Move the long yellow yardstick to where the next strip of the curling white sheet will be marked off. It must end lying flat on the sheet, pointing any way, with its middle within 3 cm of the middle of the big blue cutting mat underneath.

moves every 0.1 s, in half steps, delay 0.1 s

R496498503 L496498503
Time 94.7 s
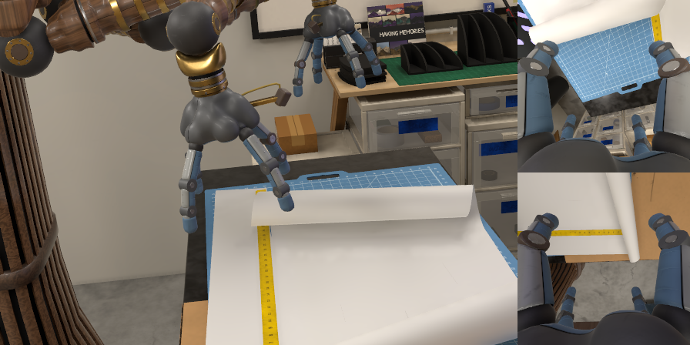C522 R477632558514599500430510430196t500390679i609500679m500609679r391500679e479553661 L536635727511599487408505460195t500610679i610500679m500390679r390500679e438584687

Ri503500499r497500499
Ri513500494r487500494
Ri523500489r477500489
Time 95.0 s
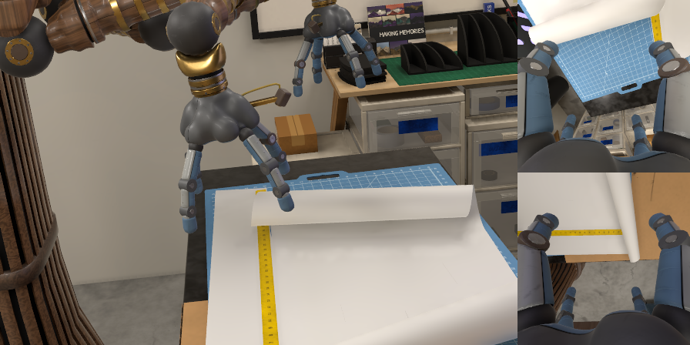C522 R477632558514599500430510430196t500390679i611500679m500609679r389500679e479553661 L536635727511599487408505460195t500610679i610500679m500390679r390500679e438584687

Ri526500486r474500486
Ri522500486r478500486
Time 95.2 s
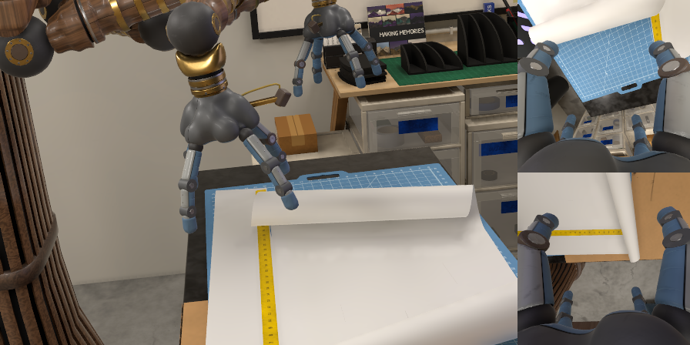C522 R477632558514599500430510430196t500390679i626500672m500609679r374500672e479553661 L536635727511599487408505460195t500610679i610500679m500390679r390500679e438584687

Ri515500488r485500488
Ri509500492r491500492
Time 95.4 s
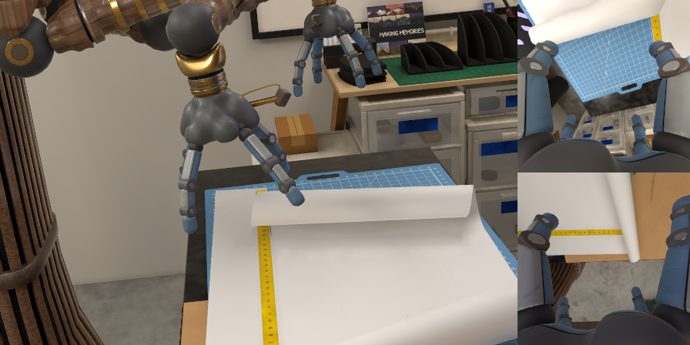C522 R477632558514599500430510430196t500390679i639500664m500609679r361500664e479553661 L536635727511599487408505460195t500610679i610500679m500390679r390500679e438584687

hold
Rt500501500
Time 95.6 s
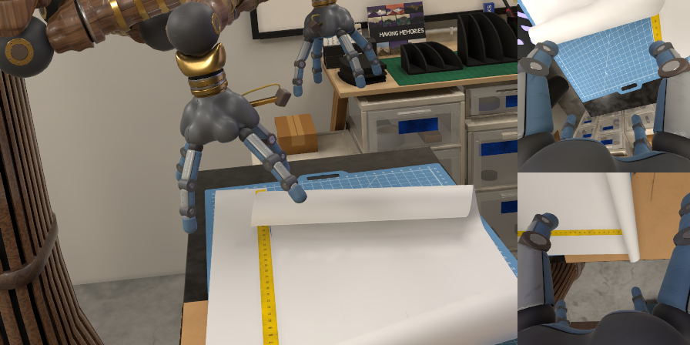C522 R477632558514599500430510430196t500390679i644500659m500609679r356500659e479553661 L536635727511599487408505460195t500610679i610500679m500390679r390500679e438584687

R498498508498502499500t500506500m500494500 L498498508
R499502520497504496500t500511500m500489500 L498498519501496498500e509518509
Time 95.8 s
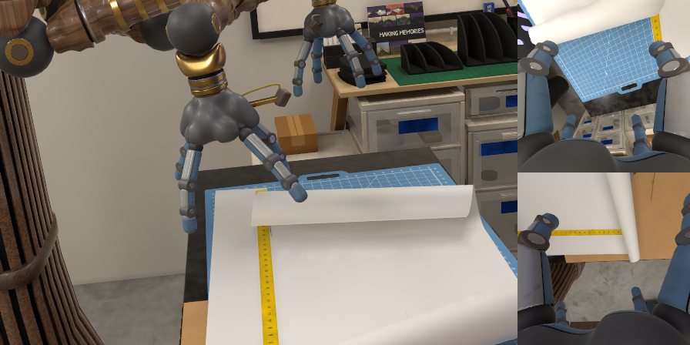C522 R477632558514599500429510430196t500391679i645500658m500609679r355500658e479553661 L536635727511599487408505460195t500610679i610500679m500390679r390500679e438584687

R499506535494506495500t500511500m500489500 L499500535502494496500e514526513
R500510547488508492500t500509500m500489500 L498500550503492495500e515518514
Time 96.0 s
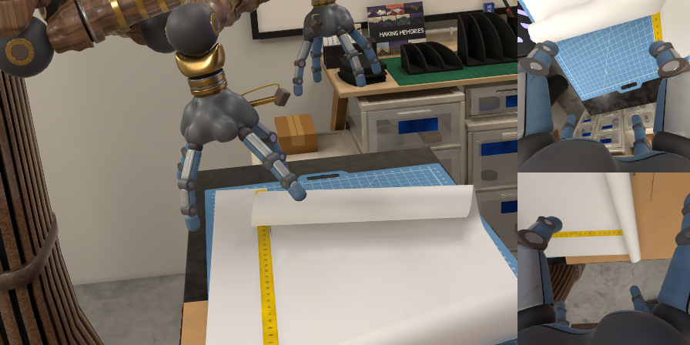C522 R477633560516599498428510431183t500399679i645500658m500601679r355500658e478553663 L536635729512599488409506458195t500610679i610500679m500390679r390500679e438585687

R502514561488510488500t500506500m500489500 L498498564503490495500e518522518
R501518572487510485500t500505500m500489500 L499498571503488493500e521528521
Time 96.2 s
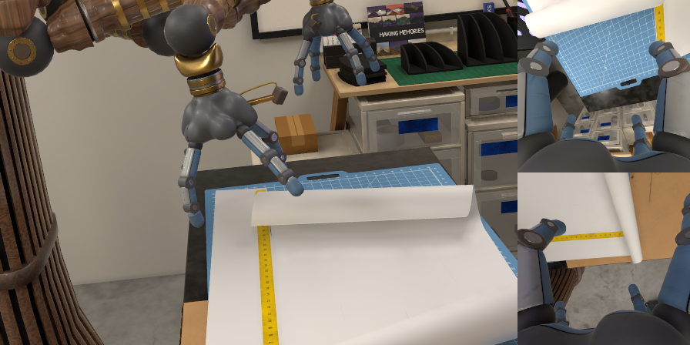C522 R478635565519598493426510433171t500404679i645500658m500595679r355500658e478554671 L536635735514598489411508456195t500610679i610500679m500390679r390500679e439587688

R501522576487510485500t500505500m500489500 L499500571503486493500e521520521
R503528581490512484500t500507500m500489500 L499500571503486493500e521512521
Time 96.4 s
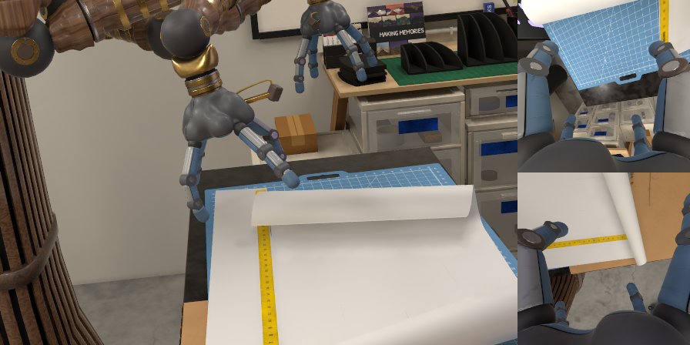C522 R479637573525596488424511436161t500408679i645500657m500588679r355500658e476555681 L537635743517598491413511451195t500610679i610500679m500390679r390500679e441590690

R502532583493512483500t500508500m500489500 L499498571503488493500e524514525
R503534581495510482500t500508500m500489500 L500498569503488493500e523526527
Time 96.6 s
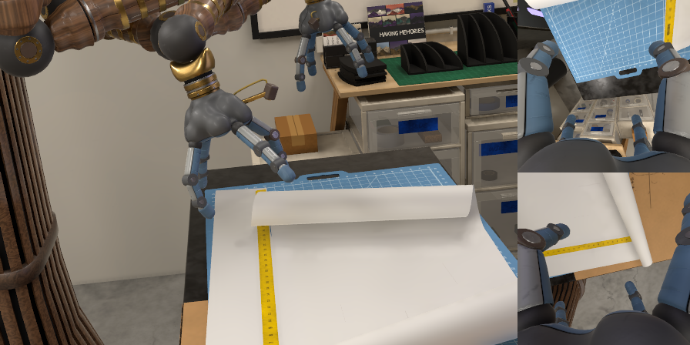C522 R479640582530594483422514439150t500412679i645500657m500582679r355500658e472557693 L537635751520598493416513447195t500610679i610500679m500390679r390500679e443591692

R502536579499508484500t500508500m500489500 L499500571503488493500
R502540579504508487500t500508500m500489500 L499500571502488492500e524524529
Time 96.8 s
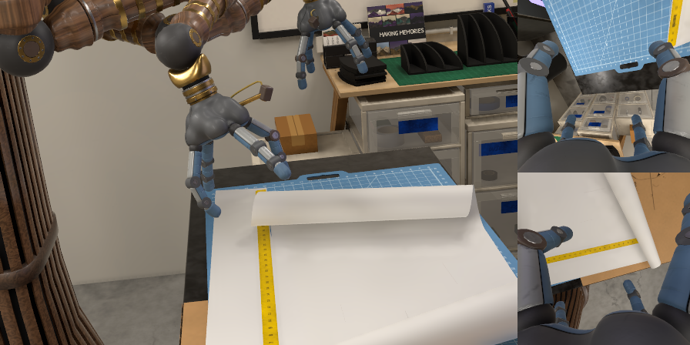C522 R480644590536591480421518442139t500417679i645500657m500575679r355500657e468560703 L537635758522597496419516444195t500610679i610500679m500390679r390500679e445594694

R503542577507508490500t500508500m500488500 L499498571502486492500e525526532
R502546574510508494500t500508500m500488500 L498500572503486493500
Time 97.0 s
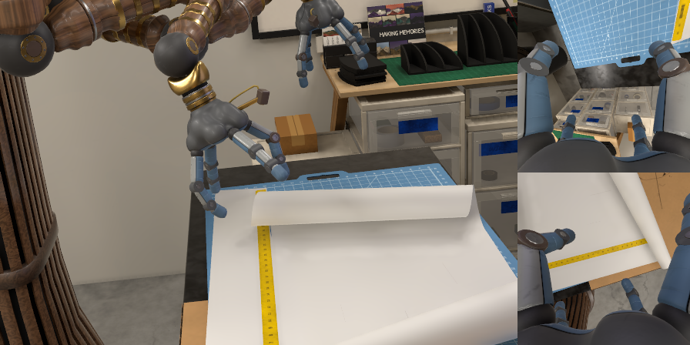C522 R481649599539590481420523445127t500422679i645500657m500569679r355500657e464562711 L537635766526597497422519440195t500610679i610500679m500390679r390500679e447596697

R503548572512508494500t500508500m500488500e468512547 L499498571502488492500
R503552568511508496500t500510500m500487500e472508540 L499498571502488492500e526516533
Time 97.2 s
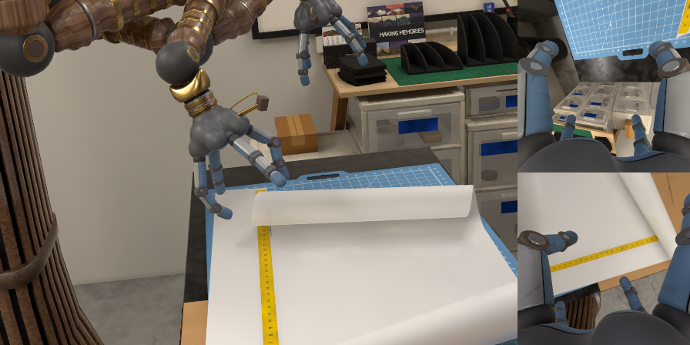C522 R481654607541590483419527448115t500427679i645500657m500561679r355500657e460564718 L538635774528596499426521436195t500610679i610500679m500390679r390500679e450598700

R502556565512506499500t500511500m500487500 L499500571502488492500e523526535
R504558562514508502500t500512500m500487496 L499500571502488492500e523520535
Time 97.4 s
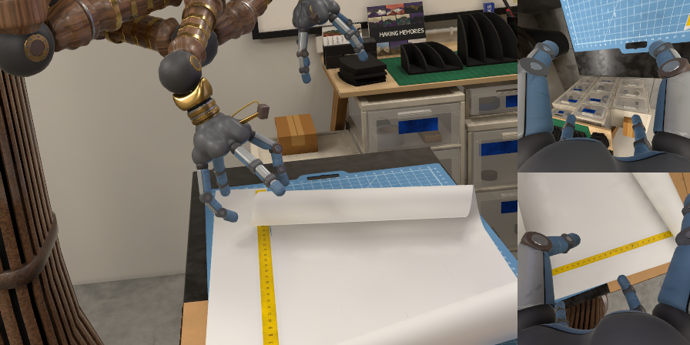C522 R482660614541590485418530452102t500433679i645500657m500554679r355500657e456565722 L538635781531595501430524433195t500610679i610500679m500390679r390500679e452599703

R503562557514508509500t500512500m500487491 L499498571503488490500e522522537
R504566551514508513500t500513500m500488488 L500498569503488490500e521524539
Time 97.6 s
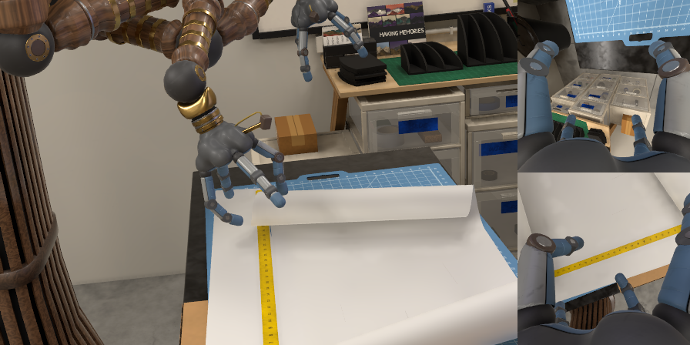C522 R482667621539591488416531456086t500440679i645500657m500546677r355500657e454566725 L538635789534594503433526430195t500610679i610500679m500390679r390500679e454602707

R502566546514508518500t500513498m500488487 L500500569502488492500
R503564539512510521500t500513493m500496494 L499498571502488492500
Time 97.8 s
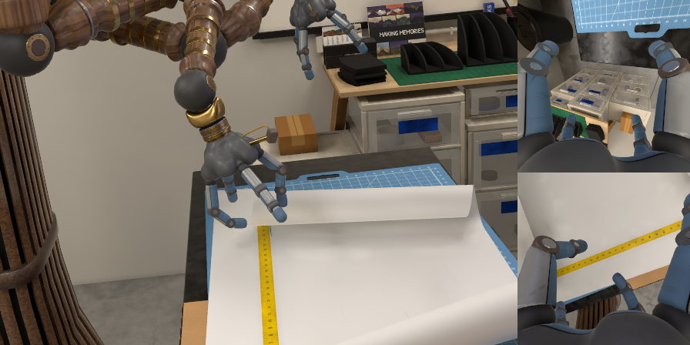C522 R483675626534594492413528460070t500449679i645500657m500538669r355500657e453567727 L539635797537593505438529427195t500610679i610500679m500390679r390500679e457604711

R503564530508510524500t500512489m500496496 L497500565502488492500
R501562525508510524500t500510488 L498498559502490492500e517518537
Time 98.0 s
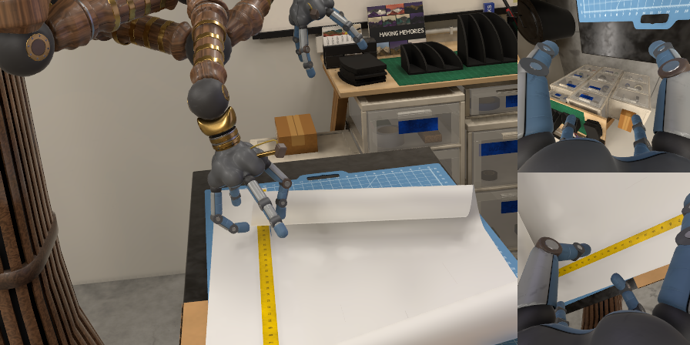C522 R483682630525597494409522465057t500457675i645500657m500534664r355500657e453568727 L539635805539592507442531425195t500610679i610500679m500390679r390500679e459605715

R502558519508510524500t500509493m500499499 L498498546502492492500
R502554514507508523500t500506499i498500502m500490495r502500502 L498498532501494494500
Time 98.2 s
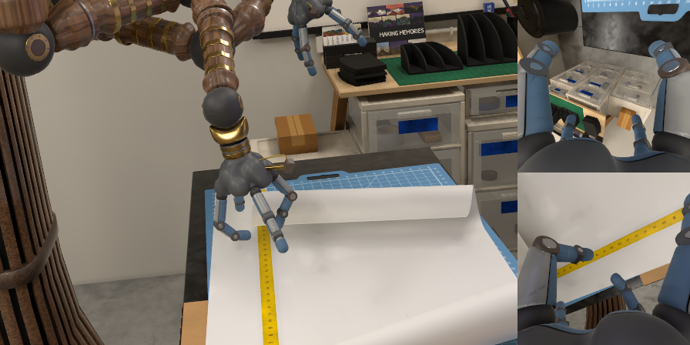C522 R483689633516599497406514469049t500464667i645500657m500533664r355500657e454569726 L539635811541591509445533423195t500610679i610500679m500390679r390500679e461606719

R501552512506508520500t500498502i501500500m500499500r499500500e525510472 L498498517
R498548508504506515500t500500497e526504470 L497498507
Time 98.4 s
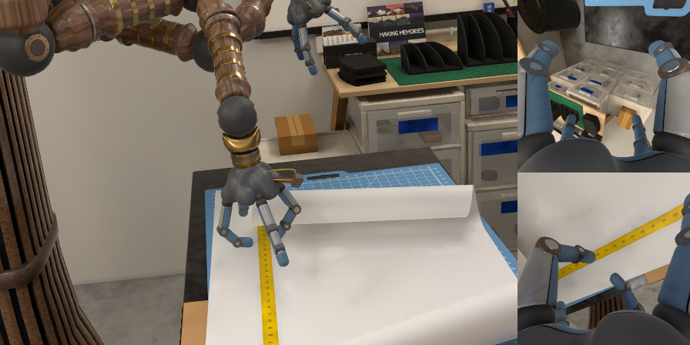C522 R483695635507600498404506472042t500468667i645500658m500529662r355500658e456572724 L539635814543590510448534422195t500610679i610500679m500390679r390500679e462607721

R499544506502504510500t500501496m500504502e522502473
R498540504502504505500t500504497i498500502m500495497r502500502e519512474
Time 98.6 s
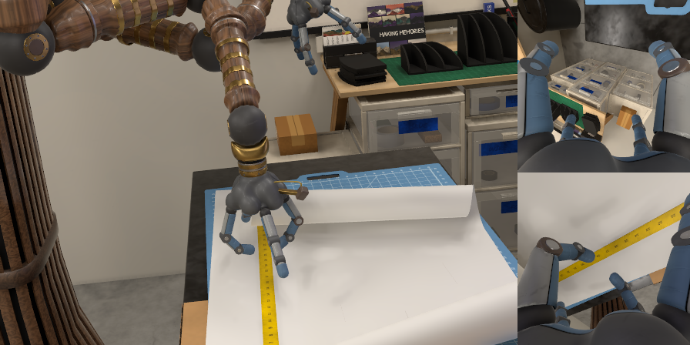C522 R483701636502600499403502475045t500466665i646500657m500530663r354500657e459572720 L539635815543590510448534422195t500610679i610500679m500390679r390500679e462607722

R499534502501502503500t500508496i495500504m500486492r505500504e515516478
R499526502t500500499i499500500m500499499r501500500e513504482
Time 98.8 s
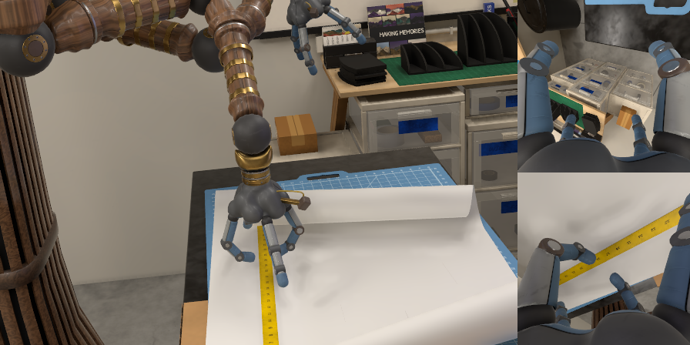C522 R483705636500600500403500476040t500469664i646500658m500528662r354500658e461573718 L539635815543590510448534422195t500610679i610500679m500390679r390500679e462607721

R497524501t500499500i501500499m500506503r499500499e513500482 L498498499
R497518501t500497501e513496482
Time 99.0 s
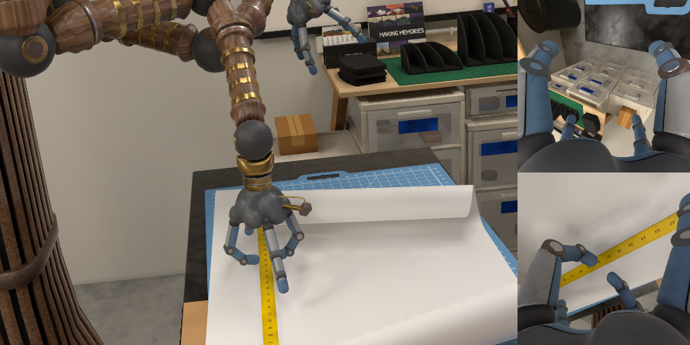C522 R483708636500600500403500476034t500471662i643500660m500524659r357500660e462573716 L539635815543590510448534422195t500610679i610500679m500390679r390500679e462608722

R498512499e511502483
hold
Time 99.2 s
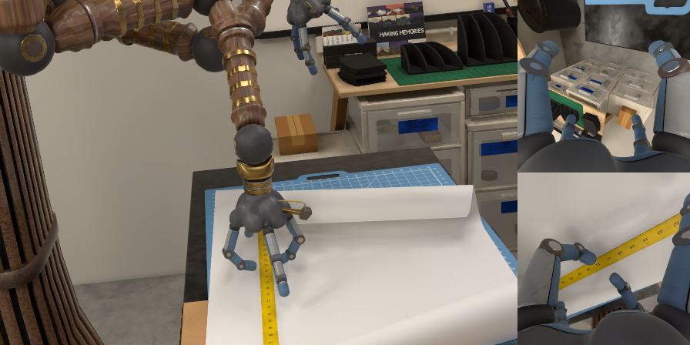C522 R483710636500600500403500476042t500469663i646500658m500530662r354500658e463572714 L539635815543590510448534422195t500610679i610500679m500390679r390500679e462607721

R496500500
hold
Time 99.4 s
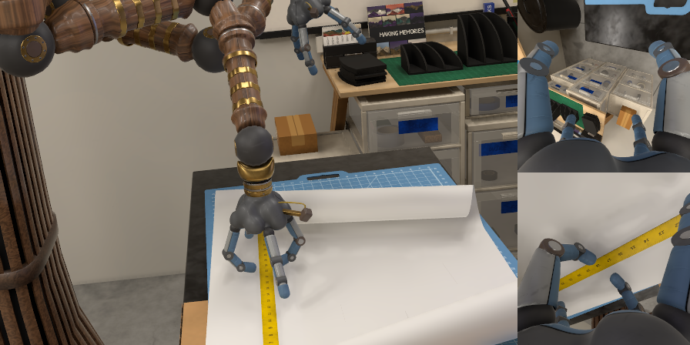C522 R483711636500600500403500476043t500469663i646500658m500531663r354500658e464572713 L539635814543590510448534422195t500610679i610500679m500390679r390500679e462607721

hold
hold
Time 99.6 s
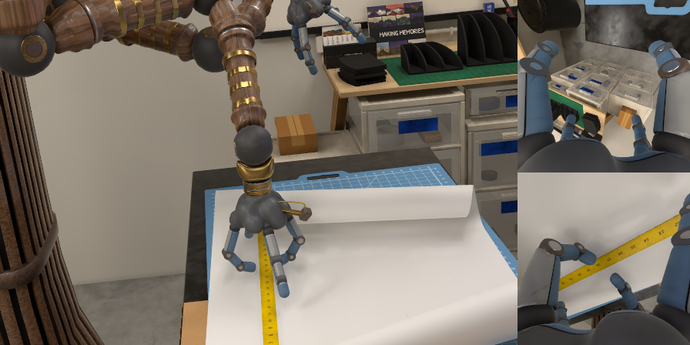C522 R483710636500600500403500476043t500469663i646500658m500531663r354500658e464572714 L539635815543590510448534422195t500610679i610500679m500390679r390500679e462607721

hold
R496498498 L496496500
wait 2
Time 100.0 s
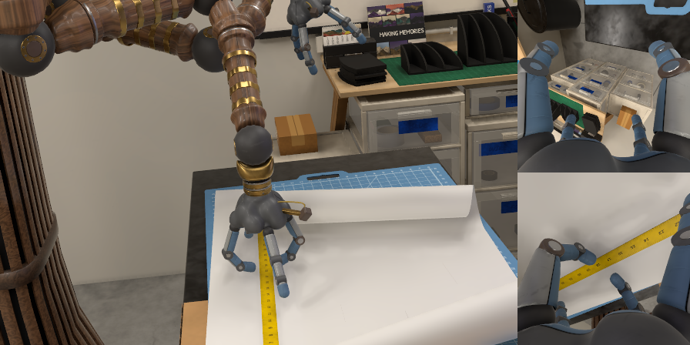C522 R483710636500600500403500476043t500469663i646500658m500531663r354500658e464572714 L539635815543590510448534422195t500610679i610500679m500390679r390500679e462607721

hold
R498502499
R497506501500502500500
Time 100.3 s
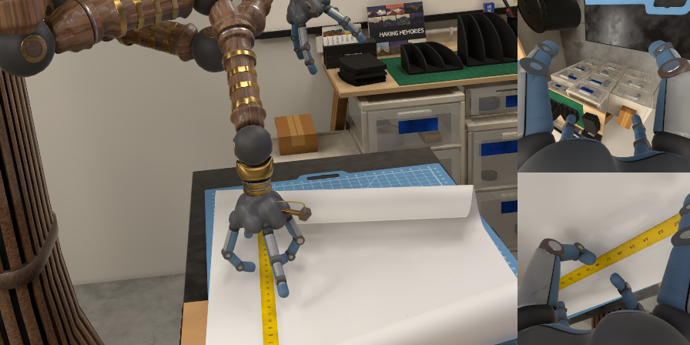C522 R483710636500600500403500476043t500469663i646500658m500531663r354500658e464572714 L539634815543590510448534422195t500610679i610500679m500390679r390500679e462607721

R497510501
R497510501
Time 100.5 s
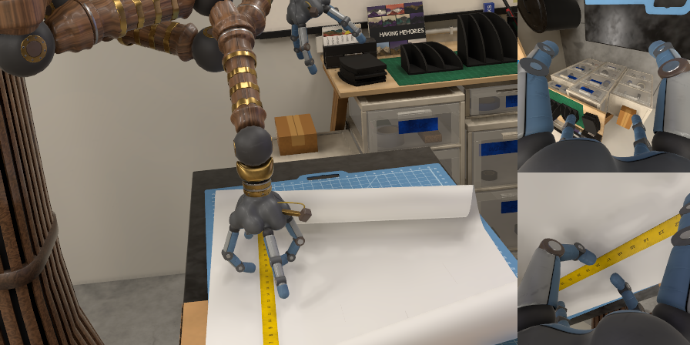C522 R483711636500600500403500476043t500469663i646500658m500531663r354500658e464573714 L539635815543590510448534422195t500610679i610500679m500390679r390500679e462607721

R497510501
R497510501
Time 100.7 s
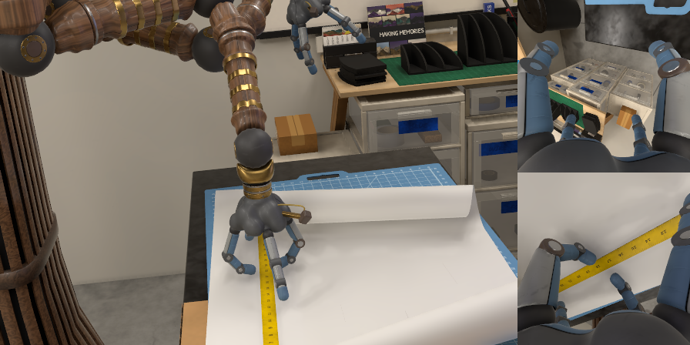C522 R483712637500600500403500477043t500469663i646500658m500531663r354500658e464574713 L539635815543590510448534422195t500610679i610500679m500390679r390500679e462607721

R498508499e507502490
R498508499e511494481
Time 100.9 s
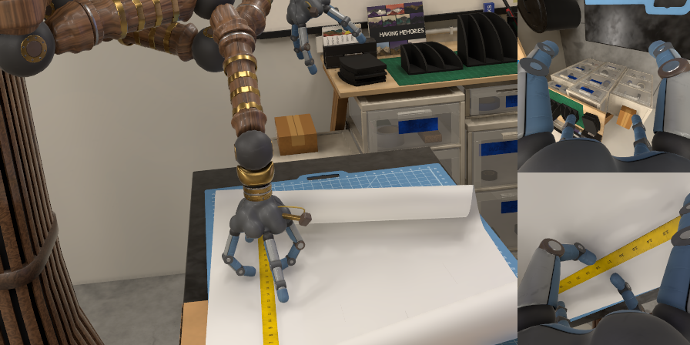C522 R483714637500600500403500477043t500469663i646500658m500531663r354500658e464575713 L539635815543590510448534422195t500610679i610500679m500390679r390500679e462607721

R497508501e509494486
R498506499
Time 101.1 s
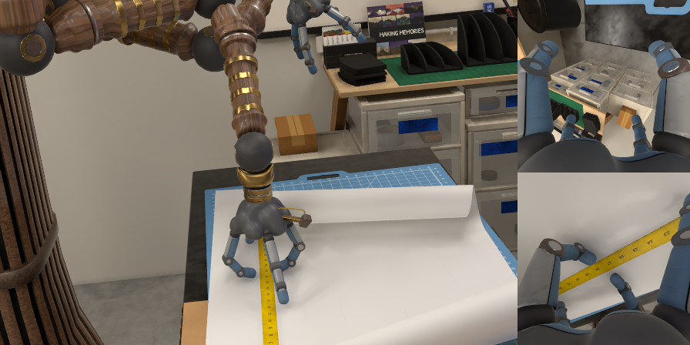C522 R483715637500600500403500477043t500469663i646500658m500531663r354500658e465574712 L539634815543590510448534422195t500610679i610500679m500390679r390500679e462607721

R498500499
hold
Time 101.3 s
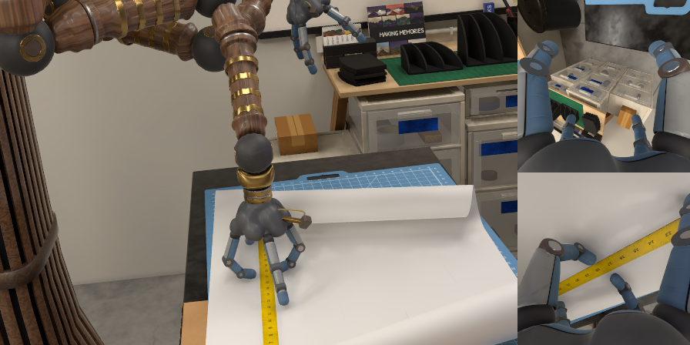C522 R483715637500600500403500477043t500469662i646500658m500531662r354500658e465573711 L539634815543590510448534422195t500610679i610500679m500390679r390500679e462607721

hold
hold
hold
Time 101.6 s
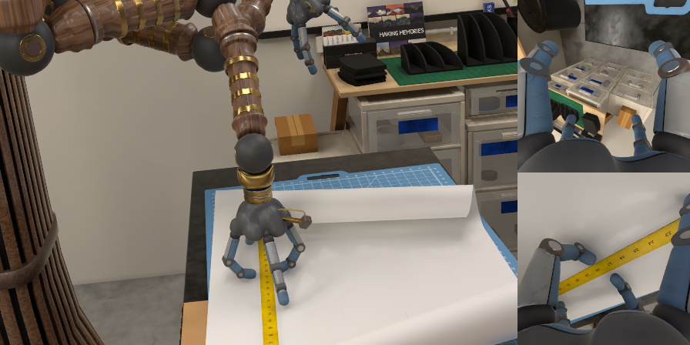C522 R483715637500600500403500477043t500469662i646500658m500531663r354500658e465573711 L539635815543590510448534422195t500610679i610500679m500390679r390500679e462607721

hold
Rt500503501m500497501
Rt500505500m500495500
hold
Rt500505500m500494500
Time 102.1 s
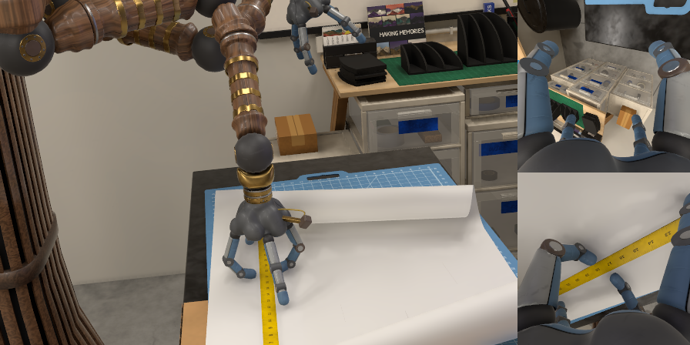C522 R483715637500600500403500477039t500471663i646500658m500530663r354500658e465573711 L539634815543590510448534422195t500610679i610500679m500390679r390500679e462607721

Rt500504500m501500500
Rt500504500
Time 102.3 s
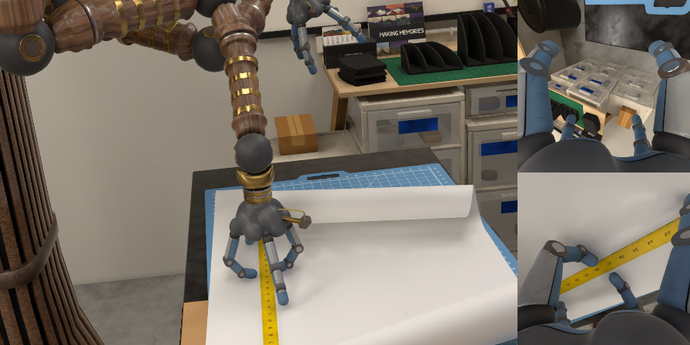C522 R483715636500600500403500477035t500474663i646500658m500528663r354500658e465573711 L539634815543590510448534422195t500610679i610500679m500390679r390500679e462607721

Rt500505500m500501500
Rt500505500
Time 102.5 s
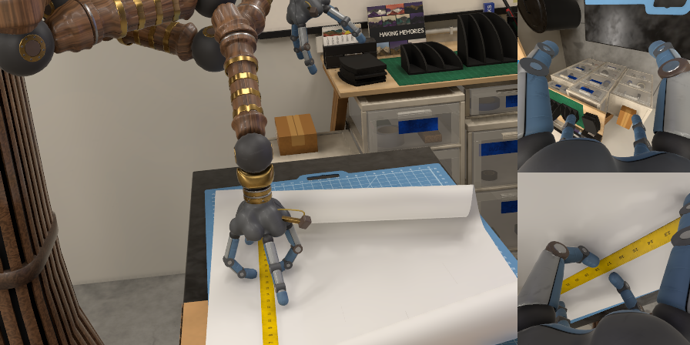C522 R483715636500600500403500477032t500476663i646500658m500528663r354500658e465573711 L539634815543590510448534422195t500610679i610500679m500390679r390500679e462607721

Rt500505500
R497500501t500505500
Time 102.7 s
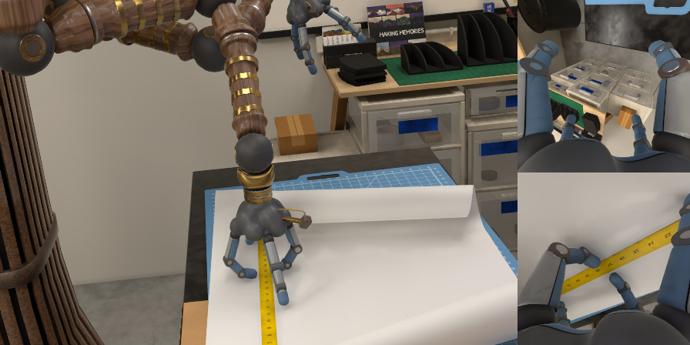C522 R483715636500600500403500477031t500479663i646500658m500529663r354500658e465573711 L539635815543590510448534422195t500610679i610500679m500390679r390500679e462607721

Rt500505500
Rt500505500
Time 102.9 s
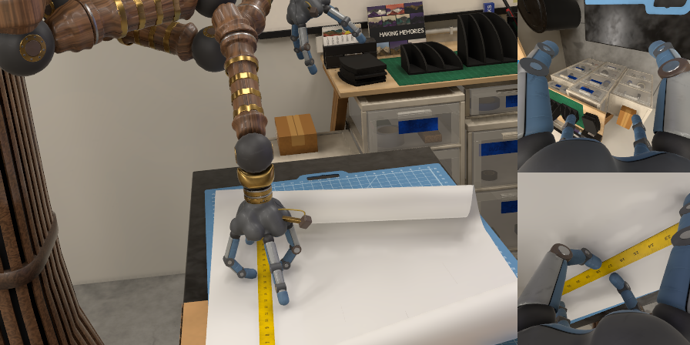C522 R483715637500600500403500477028t500482663i646500658m500529663r354500658e465573711 L539635815543590510448534422195t500610679i610500679m500390679r390500679e462607721

Rt500505500
Rt500502498m500496498
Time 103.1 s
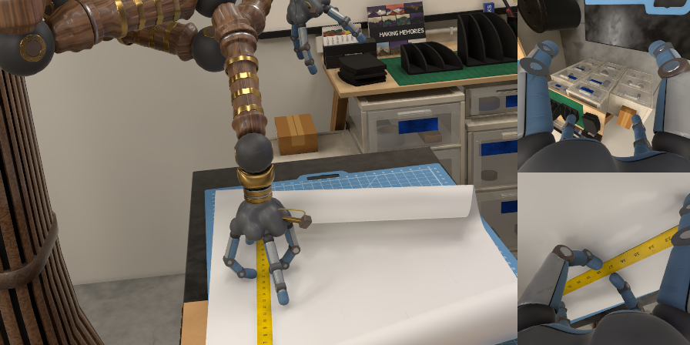C522 R483715637500600500403500477026t500484663i646500658m500530663r354500658e465573711 L539635815543590510448534422195t500610679i610500679m500390679r390500679e462607721

Rt500504497i495500504m500492496r505500504
Ri493500506m500491496r507500506
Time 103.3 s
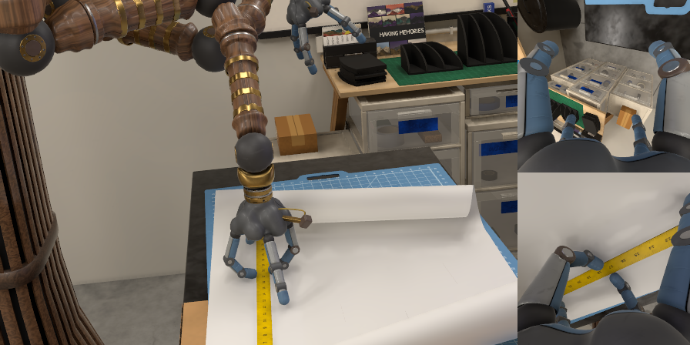C522 R483715637500600500403500477024t500486663i646500658m500530663r354500658e465573711 L539635815543590510448534422195t500610679i610500679m500390679r390500679e462607721

Rt500504497i492500506r508500506
Ri492500506r508500506
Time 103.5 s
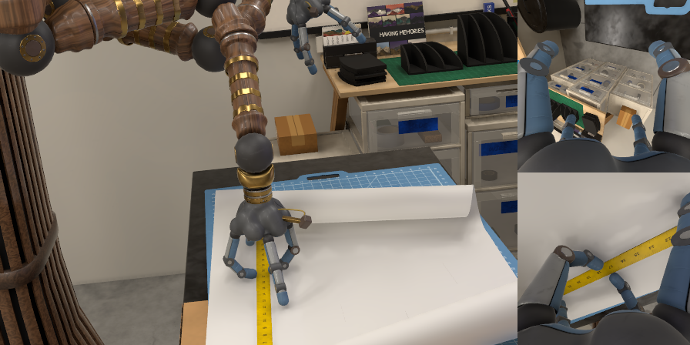C522 R483715637500600500403500477024t500485663i642500661m500529663r358500661e465573711 L539635815543590510448534422195t500610679i610500679m500390679r390500679e462607721

Ri492500506r508500506
Ri492500506r508500506
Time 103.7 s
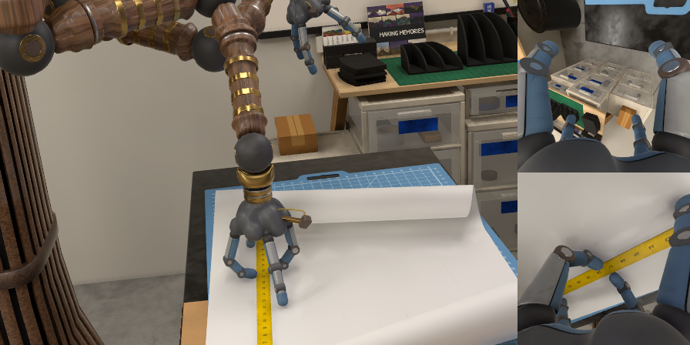C522 R483715637500600500403500477024t500485663i638500664m500529663r361500663e465573711 L539634815543590510448534422195t500610679i610500679m500390679r390500679e462607721

hold
R498500499
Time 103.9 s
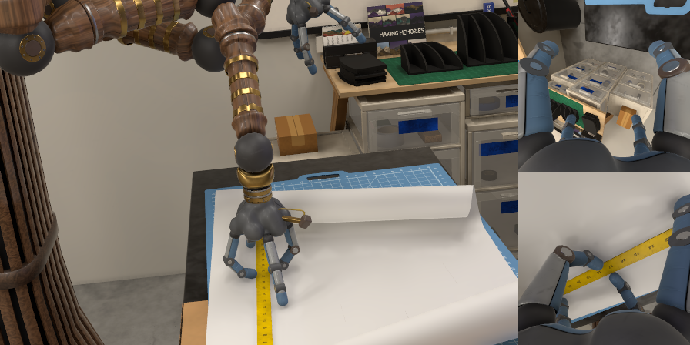C522 R483715637500600500403500477024t500485663i638500664m500529664r362500664e465573711 L539634815543590510448534422195t500610679i610500679m500390679r390500679e462607721

R498494499503500499500i492500506m500493496e500510500
R497484496r508500506e497508507
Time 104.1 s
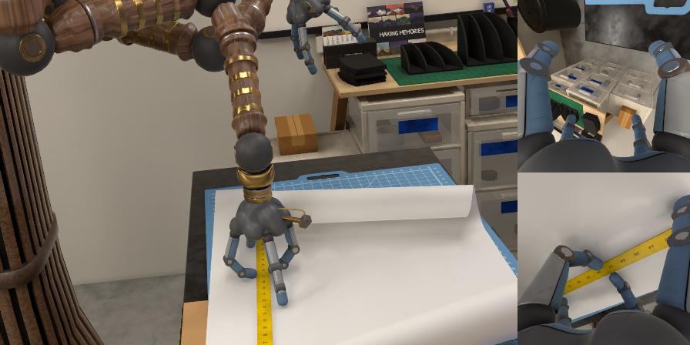C522 R483714637500600500403500477024t500485663i637500665m500529664r362500664e465573711 L539635815543590510448534422195t500610679i610500679m500390679r390500679e462607721

R497480492504500500500t500503498i492500505m500494497r508500505e499512502
R498478486i496500502e503512495
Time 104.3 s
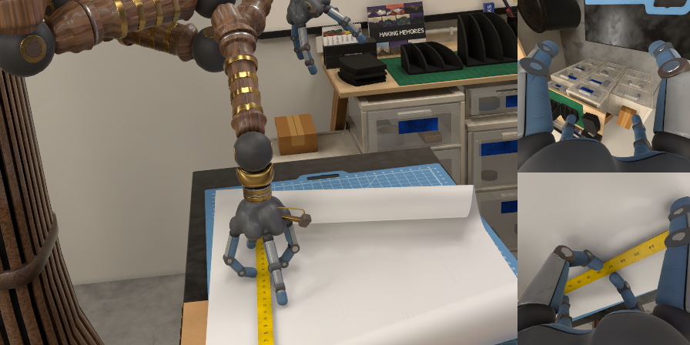C522 R483713636500600501403500477024t500485663i633500668m500529664r368500668e465574712 L539635815543590510448534422195t500610679i610500679m500390679r390500679e462607721

R498482481503500499500r503500501e506506492
R498486486503500499500i497500501r502500501
